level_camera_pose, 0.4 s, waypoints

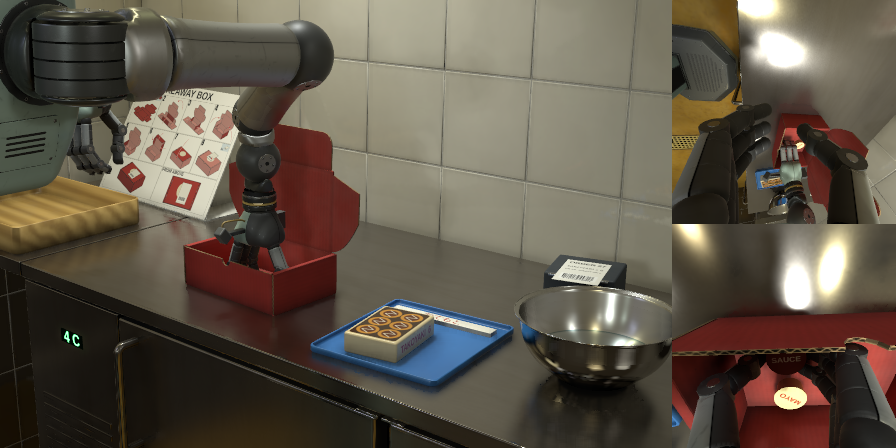R -130 610 1696, 1 100 0, -76 1 65, 39, tips 0 -27 145, 23 20 145, 0 30 147, -23 21 146. L -420 408 1825, 28 96 4, 57 -20 80, 29, tips 0 24 145, 23 -22 147, 0 -23 146, -23 -23 146. Base. Camera 632, 0 28 96, 100 0 0
R468653674501600500424501565039t500500500i500500500m500500500r500500500 L395602706528596504557480580029t500500500i500500500m500500500r500500500 B500500500

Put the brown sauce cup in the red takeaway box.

R467653674501600499424501565051t500492500i500510500m500509500r500510500 L395602706528596504557480580030
